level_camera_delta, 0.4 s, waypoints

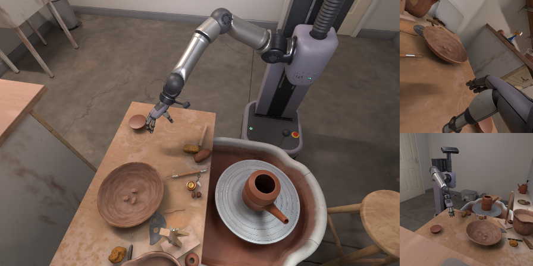R -182 719 517, 0 99 -13, -84 -7 -54, 81, tips 13 -11 103, 18 89 104, 3 89 105, -11 90 102. Camera 819, -2 83 55, 100 2 0

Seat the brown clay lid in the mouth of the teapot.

R395520557500524503500t500500500i500500500m500500500r500499500
